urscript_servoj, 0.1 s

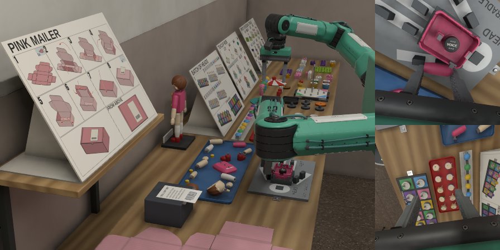R joints 130 75 -109 121 109 -102 -34, 436 -386 254, -1 0 -100, 98 -18 -1, 64. L joints 88 18 -96 111 86 -85 105, 461 -12 51, 1 0 -100, -20 98 0, 49. Torso joints 550. Base. Camera 538 1589 773, 11 -93 -34, -99 -12 1
servoj([2.2646, 1.3035, -1.9028, 2.1051, 1.8980, -1.7797, -0.5864]) # right
rq_move(107) # right
servoj([1.5407, 0.3216, -1.6716, 1.9416, 1.4931, -1.4792, 1.8259]) # left
rq_move(142) # left
set_torso([0.550])
set_base([0.000, 0.000, 0.0000])

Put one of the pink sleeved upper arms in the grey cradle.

servoj([1.5365, 0.3211, -1.6750, 1.9426, 1.4837, -1.4749, 1.8284]) # left
rq_move(165) # left
set_base([0.000, 0.000, 0.0002])
